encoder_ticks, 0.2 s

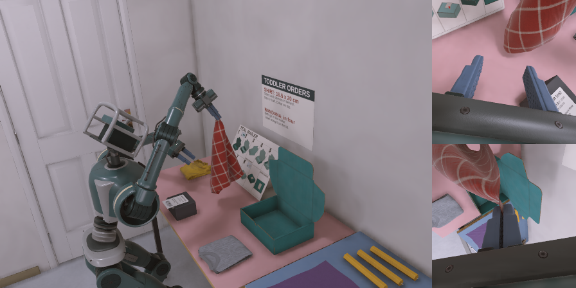R joints 146 -8 -115 38 -68 108 -54, 508 -55 491, 45 -36 -82, 88 4 47, 2. L joints 65 67 -45 136 79 -62 24, 421 141 215, 56 -57 -60, -71 -71 1, 55. Torso joints 293. Base. Camera -146 -1478 1055, 37 83 -41, 90 -44 -8
3708,1954,735,2476,1279,3279,1429,2,2791,2808,1532,3597,2952,1342,2318,55,293,0,0,2048

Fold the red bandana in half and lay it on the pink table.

3714,1962,732,2506,1261,3284,1347,0,2775,2822,1538,3585,2990,1371,2256,55,293,0,0,2048
